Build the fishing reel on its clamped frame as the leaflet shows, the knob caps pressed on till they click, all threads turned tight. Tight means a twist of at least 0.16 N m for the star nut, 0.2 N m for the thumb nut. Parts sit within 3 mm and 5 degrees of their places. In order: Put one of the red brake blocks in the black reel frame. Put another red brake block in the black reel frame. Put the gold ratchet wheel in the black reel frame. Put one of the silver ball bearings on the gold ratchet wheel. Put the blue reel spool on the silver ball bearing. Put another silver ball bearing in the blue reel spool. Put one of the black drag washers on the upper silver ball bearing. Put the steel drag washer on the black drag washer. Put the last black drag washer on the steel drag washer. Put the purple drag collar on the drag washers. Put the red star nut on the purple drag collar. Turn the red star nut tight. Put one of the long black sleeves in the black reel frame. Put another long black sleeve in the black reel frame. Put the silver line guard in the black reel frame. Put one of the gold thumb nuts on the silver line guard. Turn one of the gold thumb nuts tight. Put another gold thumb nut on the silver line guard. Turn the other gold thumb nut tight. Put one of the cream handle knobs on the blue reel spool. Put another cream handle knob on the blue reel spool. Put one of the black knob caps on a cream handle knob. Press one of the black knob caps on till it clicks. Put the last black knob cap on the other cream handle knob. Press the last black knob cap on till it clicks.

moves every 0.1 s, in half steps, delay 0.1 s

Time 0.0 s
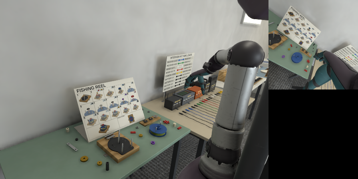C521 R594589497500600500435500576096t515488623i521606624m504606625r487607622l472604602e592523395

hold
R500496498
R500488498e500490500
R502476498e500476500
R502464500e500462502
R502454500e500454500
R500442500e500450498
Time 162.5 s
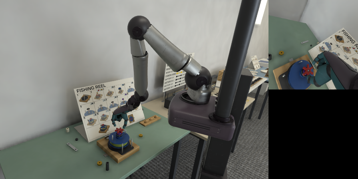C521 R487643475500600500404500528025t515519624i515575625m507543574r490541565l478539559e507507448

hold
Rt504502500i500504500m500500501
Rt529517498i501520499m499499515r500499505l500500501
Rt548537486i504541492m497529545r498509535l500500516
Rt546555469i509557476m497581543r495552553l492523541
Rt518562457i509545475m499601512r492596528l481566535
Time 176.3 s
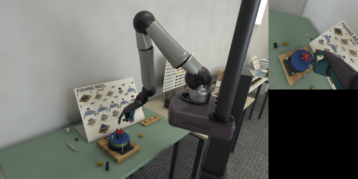C521 R502641480510600497405510528000t532578594i529609621m505540564r490538558l478537555e512502461

R500498498
hold
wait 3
Rt500499502
Rt499485515i496500501m500501502r500500501
Rt494456530i491498502m501501505r500500502l500501501
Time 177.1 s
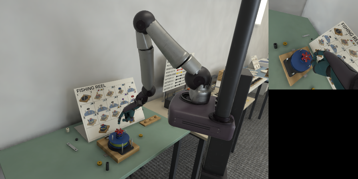C521 R502641480510600497405510528000t532577596i528609621m505540564r490538559l478537555e512502461

Rt488429527i490496502m501502507r500500503l501500501
Rt486430512i492496501r500502506l501501504
Rt488452499m500502505
Ri497499500
Ri499500500
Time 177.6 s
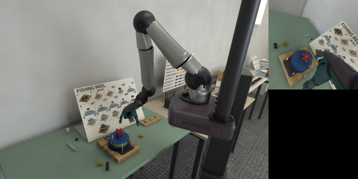C521 R502641480510600497405510528067t517493624i516606623m506543573r490540565l479538559e512502461

Rm500501501r500500501l500501501
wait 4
R492494482t500510501i500490502
R480494458500498502500t500517501i500481502
R467506430502496504500t500515501
R457522412502496506500t500513500i500487500
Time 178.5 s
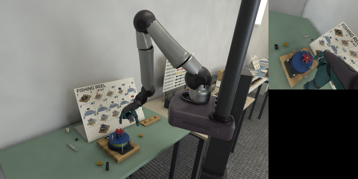C521 R500641477509600497404510528057t515498624i515595625m506544574r490540566l479539560e513501458

R449538399502494506500t500514500i500488500
R447548395502494506500t500513500i500488500e469554392
R447552395502494506500t500511500i500489500e475560390
R449556395500496506500t500508500i500495500e481562392
R451556399500496508500t500501500i500496500e489562402
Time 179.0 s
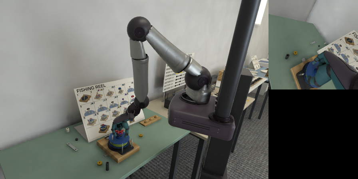C521 R487650453505600499403505524024t515520624i515573625m506544574r490540566l479539560e506513432

R453558405500496506500t500502500
R461554418502496506500t500502499i500495499m500500499r500500499l500500499
R467550434502496506500t500502500i499499500m501500500r499500500l501500500
R479546454t500503499i500496499m500500499
R488542474t500499500i500501500m500500501
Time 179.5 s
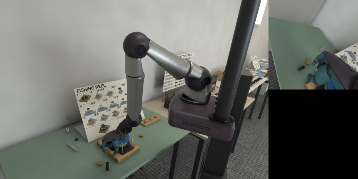C521 R478661436501600500402501521019t515523624i515569625m506544574r490540566l479539559e505523418

R498528490t500500501
Rt500499501
hold
R502498500
hold
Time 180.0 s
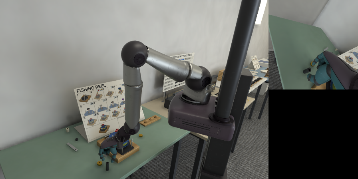C521 R476667432500600500402500520019t515523625i515570625m506544575r490540566l479539560e503529415

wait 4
R500514500
R500528500
R500536500500498500500
R502530502
R502520502
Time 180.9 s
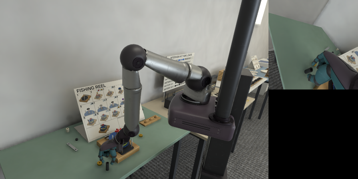C521 R476672432500600500402500520019t515523625i515570625m506544575r490540566l479539560e502535414

R504508502
hold
hold
Rt500506500i500497501
hold
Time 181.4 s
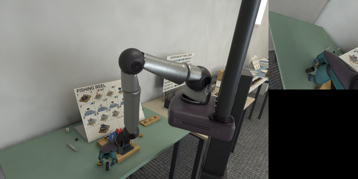C521 R476674432500600500402500520017t515524625i515570625m506544575r490540566l479539560e501536414

Rt500506500i500495500
Rt500505500i500493500
Rt500505500i500493500
Rt499505500i500494500
Rt500503500i501495500
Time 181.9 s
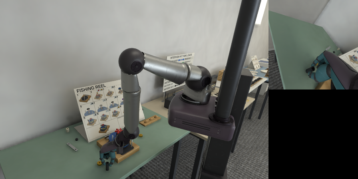C521 R476674432500600500402500520006t515532625i515562626m506544575r490540566l479539560e501536414

Rt501505498i501494498m500500499
Rt501509497i501490497m500500497r500501498l500500498
Rt502513495i502488495r501500497
Rm500500497l501500497
Rt501513496i502488496m500500497r500500497
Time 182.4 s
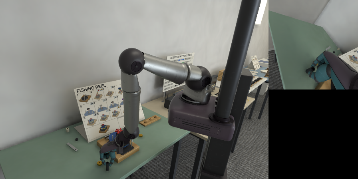C521 R476674432500600500402500520004t515533624i516560625m506544571r490540563l479539557e501536414

Rm500500497r500500497l501501497
Rm500500497r500500497
hold
R502494500t502512497i502487496m500500497r500500497l500500498
R502478502
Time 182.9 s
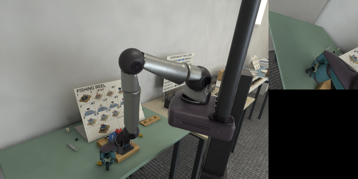C521 R476674432500600500402500520004t515534624i516560626m507544568r491540560l479540554e501536414

R506456504500498502500m500500497l500500498
R512430514500494502500m500500497r499501498l500501498
R522412528500492500500
R533404546500490500500
R547406563498488500500m500501499r500502499l500501499
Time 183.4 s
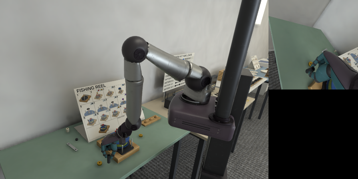C521 R479659436500600500401500515004t515533624i516559626m507544563r490541557l479541551e505521420

R555416573498488500500e519422574
R559428579500488500500e517434576
R555444575500490500500e513450572
R549460565500492500500e509466568
R535486548498494500500e495492548
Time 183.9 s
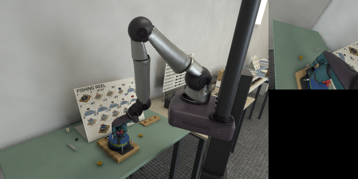C521 R489645451499600500400499508004t515533624i516559626m507545563r490542556l478542551e508509433

R524508530e484514530
R514514514500498500500e484520514
Re490512506
R504502502
Rt503513496r500501500
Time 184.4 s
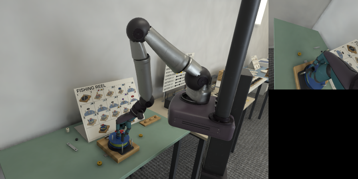C521 R493645456499600500400499505004t515533624i516559626m507545563r490542556l478542551e506510440

hold
hold
hold
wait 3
R504500500502500500500
R504502498506500502500
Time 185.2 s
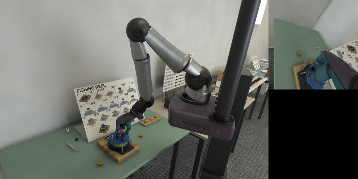C521 R493645456499600500400499505004t516533624i516560626m507545563r490543556l478542551e506510440

R504504498508500504500
R504508498
R504510502
R502512502
R502514502
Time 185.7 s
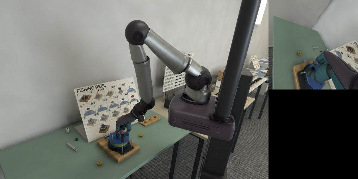C521 R493647456498600504400498505004t516533624i516560626m507545563r490543556l478542551e504513437

R502514500
R504512500
R504512500
R504512502
R502514502
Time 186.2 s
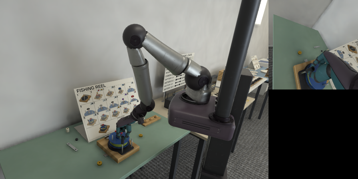C521 R493650455498600504400498505004t516533624i516560626m507545563r490543556l478542551e503516437

R502512502
R502508500
hold
hold
hold
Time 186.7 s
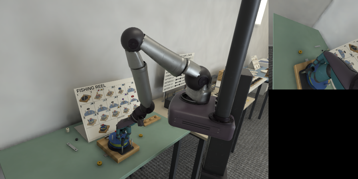C521 R493652455498600504400498505004t516533624i516560626m507545563r490543556l478542551e501519437

R502516502
R502534502
R504550502
R504554500e474562492
R502546500e480556492
R504536500
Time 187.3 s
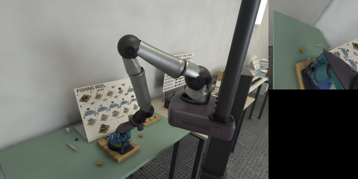C521 R493661455498600504400498505004t516533624i516560626m507545563r490543556l478542551e496530436

R502520502
hold
hold
hold
Rt501509497i501491497
Rt500503499i500497499
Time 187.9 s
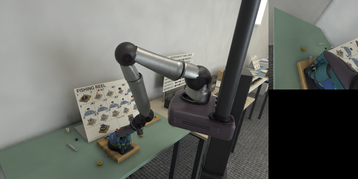C521 R493665456498600504400498505004t516533624i516560626m507545563r490543556l478542551e495533436

Rt500499500i500501500
Rt500497500i500503500
Rt500495500i500505500
Rt500494500i500507500m500499505r500498504l500498504
Rt499497500i499504500m500499504r500499503l500499503
